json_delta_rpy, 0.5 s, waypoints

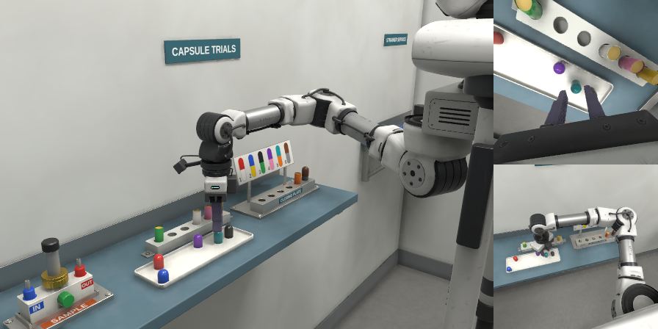R 629 246 53, 0 0 -100, 65 -76 0, 31. Base. Camera -37 940 484, 61 -74 -29, -77 -64 0

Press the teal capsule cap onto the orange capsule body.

{"arm": {"position": {"x": -0.2, "y": 0.3, "z": -27.0}}}
